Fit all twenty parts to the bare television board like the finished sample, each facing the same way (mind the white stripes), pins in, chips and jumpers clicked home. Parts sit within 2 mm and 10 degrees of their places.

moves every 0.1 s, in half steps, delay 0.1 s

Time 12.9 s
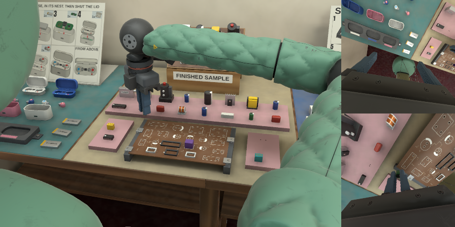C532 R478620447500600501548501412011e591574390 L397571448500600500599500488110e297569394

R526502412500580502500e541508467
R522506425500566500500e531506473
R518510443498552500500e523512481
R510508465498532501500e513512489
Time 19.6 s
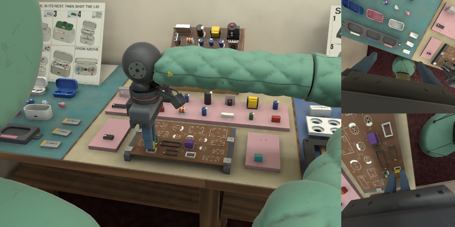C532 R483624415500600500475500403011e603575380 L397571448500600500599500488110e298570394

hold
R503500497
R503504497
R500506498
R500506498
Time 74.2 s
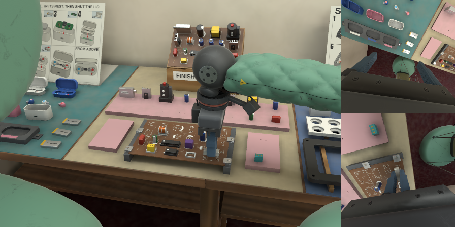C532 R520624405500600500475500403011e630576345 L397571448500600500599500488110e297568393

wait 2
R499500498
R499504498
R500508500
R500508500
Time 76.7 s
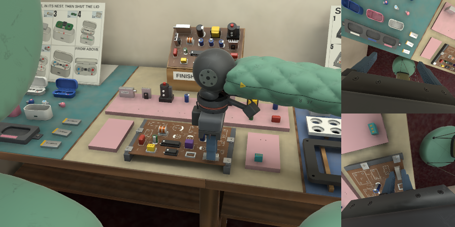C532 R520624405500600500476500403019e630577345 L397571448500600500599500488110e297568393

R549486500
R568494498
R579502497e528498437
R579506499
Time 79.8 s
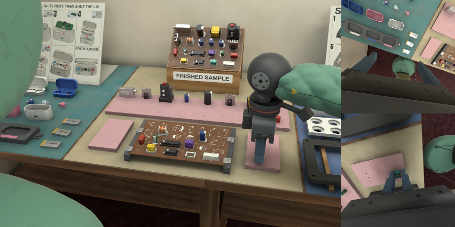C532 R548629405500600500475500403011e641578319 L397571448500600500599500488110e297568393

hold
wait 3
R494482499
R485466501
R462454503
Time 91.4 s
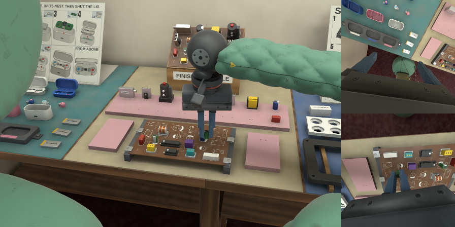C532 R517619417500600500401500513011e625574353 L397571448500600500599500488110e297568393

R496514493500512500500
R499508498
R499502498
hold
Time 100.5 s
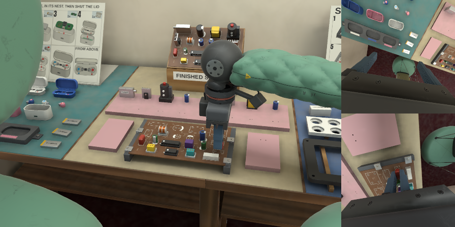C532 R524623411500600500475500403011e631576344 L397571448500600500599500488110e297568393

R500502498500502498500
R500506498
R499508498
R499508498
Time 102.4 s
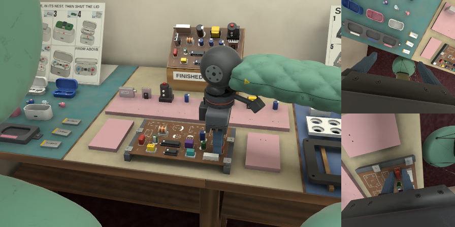C532 R524626411501600500474500403019e630577344 L397571448500600500599500488110e297568393

hold
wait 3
R500484498
R500472500
R502470500500498500500
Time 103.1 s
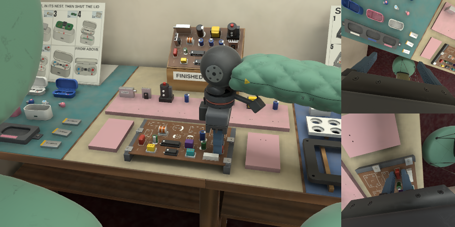C532 R524625411501600500474500403019e630577344 L397571448500600500599500488110e297568393

R509474506500492500511
R525482525500478500500e500492500
R541492543500462500500e500496498
R559498562500448500500e503504497
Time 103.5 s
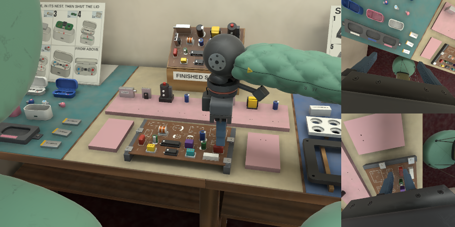C532 R527620414501600500483500401030e631575343 L397571448500600500599500488110e297568393

R572500575500436500500e500508500
R580498585500426500500e497504505
R582500586502424500500
R583500588502424500500
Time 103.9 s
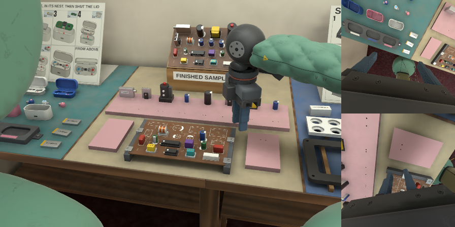C532 R542621431500600500530500405030e632575342 L397571448500600500599500488110e297568393

R587502589502422499500
R583502588502424499500
R577502582500428498500
R569502572500436498500e481498535
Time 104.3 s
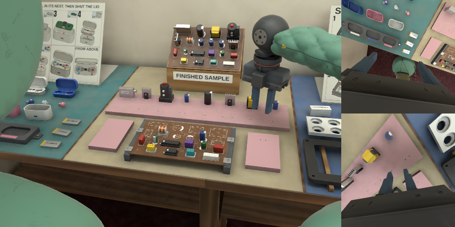C532 R561622451499600500578501437030e630576344 L397571448500600500599500488110e297568393

R556502559502448499500
R538498540502464499500
R516498518500482498500
R505498505
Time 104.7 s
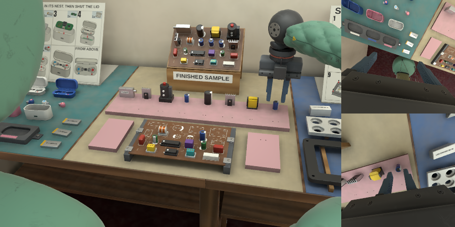C532 R574623464500600500596500472030e628576349 L397571448500600500599500488110e297568393

R500496500502498500500
hold
hold
hold
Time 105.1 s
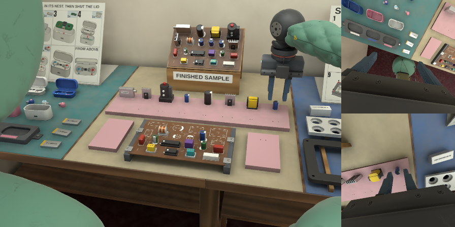C532 R575623465500600500597500476030e628576349 L397571448500600500599500488110e297568393

hold
hold
R497496497
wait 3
R500502500
R500510500
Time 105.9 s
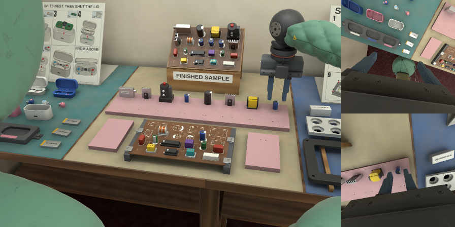C532 R574623465500600500597500475030e627576349 L397571448500600500599500488110e297568393

R499514498
R499516498
R499512498
R499508498
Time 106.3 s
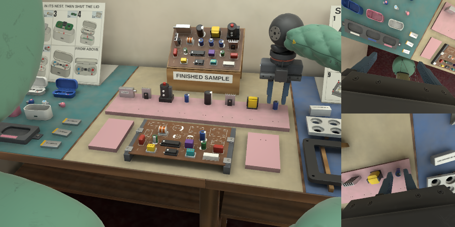C532 R574626465500600500597500475030e627577349 L397571448500600500599500488110e297568393

hold
R500498498
R500496498500500500470
hold
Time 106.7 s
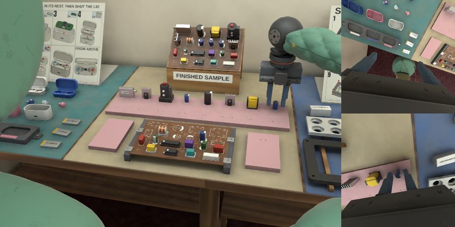C532 R574627465500600500597500475030e628578349 L397571448500600500599500488110e297568393

hold
hold
hold
hold
R498488500
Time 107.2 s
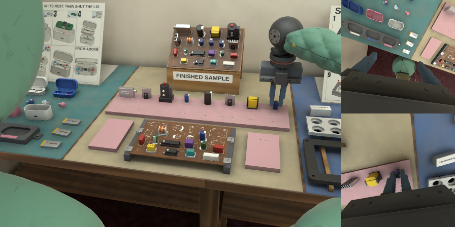C532 R574627465500600500597500475014e627578349 L397571448500600500599500488110e297568393

R499480498500502500500
R493472494500508500500
R486466490500516500500
R472470487500530500500
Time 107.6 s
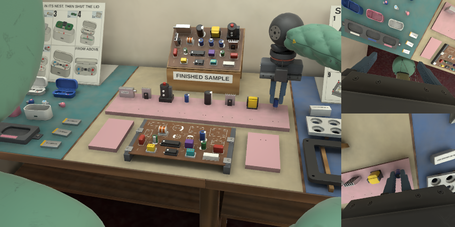C532 R574624465500600500596500473014e627577349 L397571448500600500599500488110e297568393

R461476482500544500500
R450486476500558500500
R443492472500568500500e492500517
R432496467500578500500e489498518
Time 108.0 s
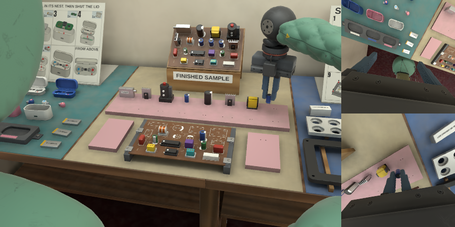C532 R566620461500600501582500443014e627576350 L397571448500600500599500488110e297568393

R427496464500586500500e487500521
R427498464500588502500e486504523
R427498464500588502500
R427498462500588500500
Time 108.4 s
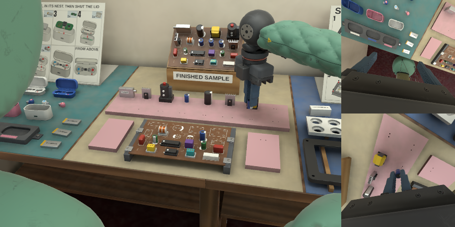C532 R551620454500600501533500405014e626575352 L397571448500600500599500488110e297568393

R429498462500588500500
R427496464500588502500e480502530
R427496464500588502500e477500534
R430496465500586500500e475500533
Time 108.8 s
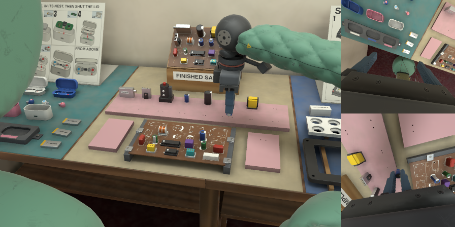C532 R534620446500600500466500406014e623575356 L397571448500600500599500488110e297567393

R427498464500588500500e475502535
R428498464500588502500e473504537
R428498464500588502500e473506537
R432498465500584500500e470504538
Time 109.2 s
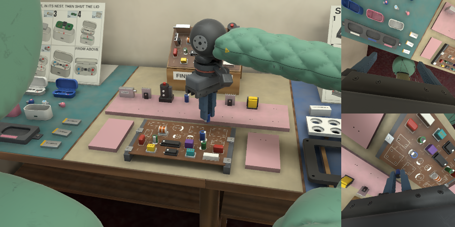C532 R518620438500600500415500447014e619574362 L397571448500600500599500488110e297568393

R438498466500576500500e471504536
R445498472500566500500e474500533 Le507502506
R456502477500552500500 Le508510508
R469506482500540500500
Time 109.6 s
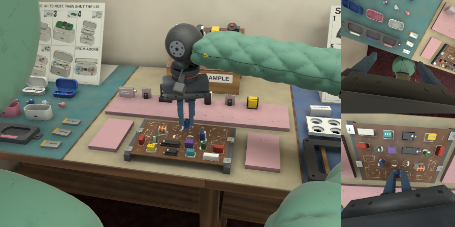C532 R504620432500600500400500502014e613573369 L397571448500600500599500488110e297567393

R480504489500526502500
R492504492500514502500
R499500496
hold
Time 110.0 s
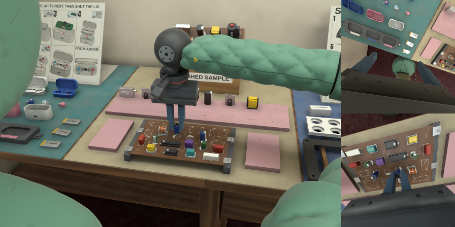C532 R499621429500600500403500524014e611574371 L397571448500600500599500488110e297568393

R500498498
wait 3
R502498499
R505498497
hold
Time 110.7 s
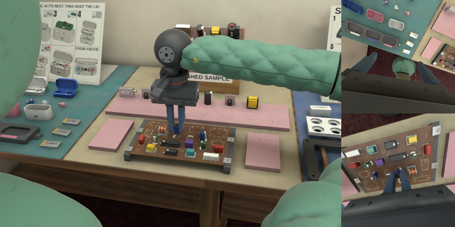C532 R499622429500600500403500524014e611574371 L397571448500600500599500488110e297568393

hold
hold
R500500498
R500504498
R500508498
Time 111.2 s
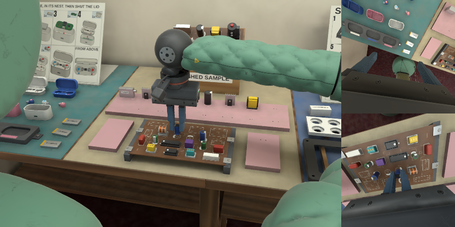C532 R500622429500600500403500524014e611574371 L397571448500600500599500488110e297568393

R500508498
R500508498
R500506498
hold
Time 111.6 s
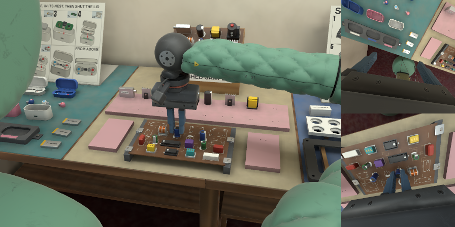C532 R500624429500600500403500524014e611575371 L397571448500600500599500488110e297568393

hold
R502500499500500500514
R502500499500500500508
hold
hold
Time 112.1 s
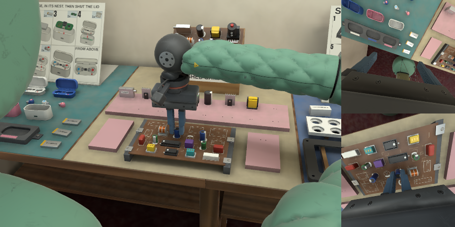C532 R500624429500600500403500524015e611576371 L397571448500600500599500488110e297568393

hold
hold
hold
hold
R500482498
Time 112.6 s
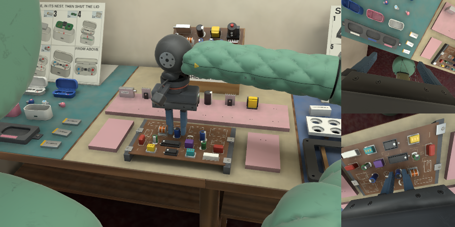C532 R500625429500600500403500524022e611576371 L397571448500600500599500488110e297568393

R500468500
R494454509500508500500
R484448523500518500506
R470460546500532500500
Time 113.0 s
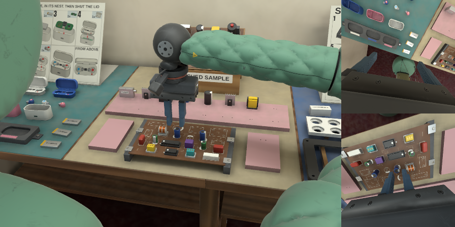C532 R498617431500600500404500529022e610573372 L397571448500600500599500488110e297568393

R457478568500548500500
R446490586502560500500e429492565
R441498597502568500500e420492567
R435502608502576500500
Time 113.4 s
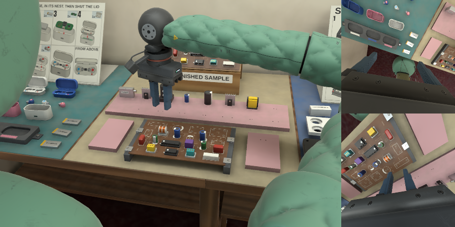C532 R488613447500600500422500563028e599570383 L397571448500600500599500488110e297568393

R429506612502580500500
R430508611502580500500
R432514611502580500500
R438514602502572499500
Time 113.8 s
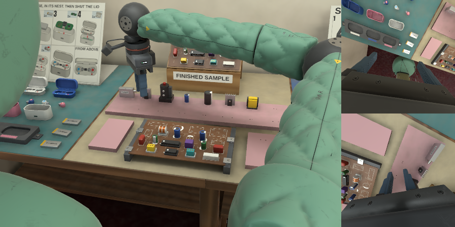C532 R473615472500600499472501596028e578569398 L397571448500600500599500488110e297568393

R445514592502566499500
R456514572502554500500
R466512556504540501500
R480508532504524501500
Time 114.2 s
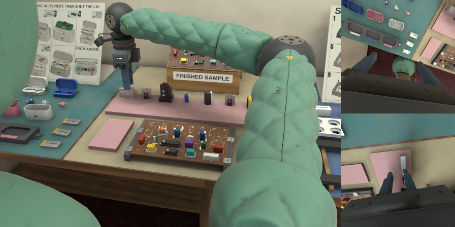C532 R461619491500600499517501599028e558570407 L397571448500600500599500488110e297568393

R493504513502512500500
R501500504
hold
hold
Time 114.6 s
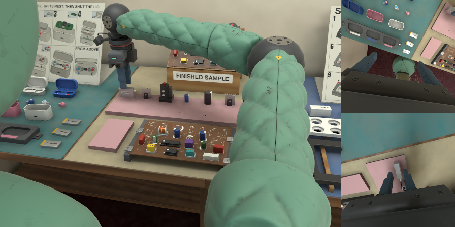C532 R459620495500600500525500597028e553570409 L397571448500600500599500488110e297568393

hold
R503504497
R503512497
R503518497
R500518498
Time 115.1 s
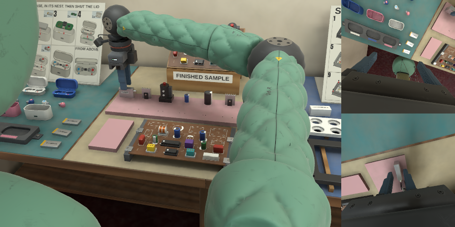C532 R459622494500600500525500597028e553571409 L397571448500600500599500488110e297568393

R500514498
R500506498
R503500497
R503498497500502500472
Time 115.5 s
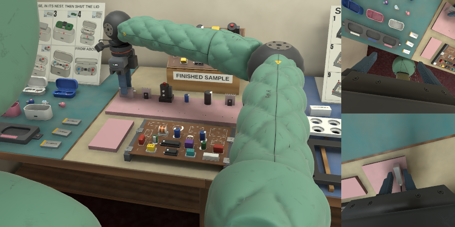C532 R459626495500600500525500597028e553573409 L397571448500600500599500488110e297568393

hold
hold
hold
hold
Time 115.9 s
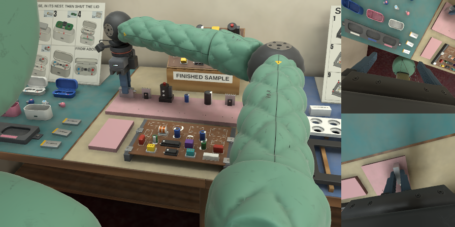C532 R459626494500600500526500597013e553573409 L397571448500600500599500488110e297568393

hold
R501482496500498500500
R503466495500494500500
R507450489500484500500
R511444482500472500500
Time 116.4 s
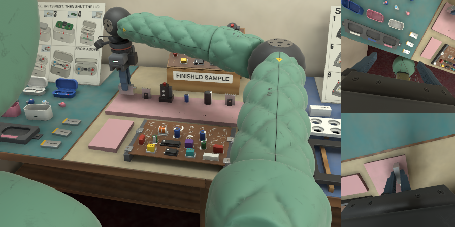C532 R460621494500600500522500598013e554571409 L397571448500600500599500488110e297568393

R512454474500458500500
R516470469500448500500
R519484464500438500500
R524494459500428500500
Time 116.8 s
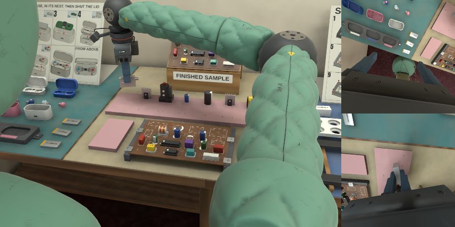C532 R462613488500600500487500599013e558567407 L397571448500600500599500488110e297568393

R526498453498418500500
R528498451498412500500
R530496445500406502500
R530496444500404502500
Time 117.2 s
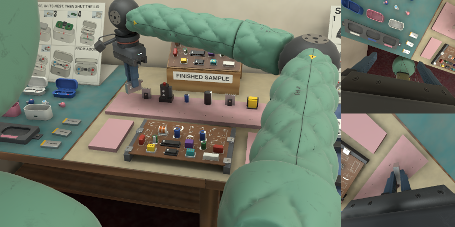C532 R468613478500600500430500572013e568568403 L397571448500600500599500488110e297568393

R530496444498400500500
R530496444499400498500e536502480
R530498444500400500500
R532498444500400500500
